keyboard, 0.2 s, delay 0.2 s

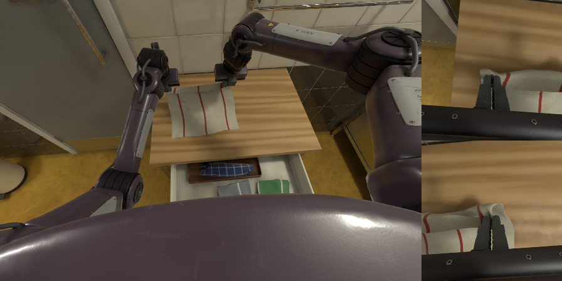R 62 525 552, -9 91 40, 99 4 13, 2. L -172 525 522, -4 91 41, 100 0 10, 2. Base. Camera 782, 0 88 47, 100 0 0

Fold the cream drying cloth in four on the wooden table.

R> d6 s5 q1 l1 L> d7 s8
